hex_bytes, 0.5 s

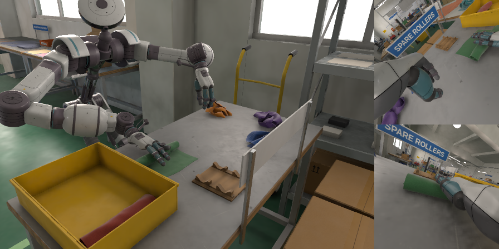R -124 653 990, 43 86 -28, 43 -46 -78, 33, tips 72 129 91, 38 177 119, 6 188 127. L 82 461 1239, 0 100 0, -44 0 90, 30, tips 21 -33 153, 29 -83 155, 6 -83 155. Base. Camera 1465, 0 42 91, 100 -1 0

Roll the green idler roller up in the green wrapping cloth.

87599D8D2800800800B48800800800800800800800800800800800800800800800BEB800800800800800800800800800800800800
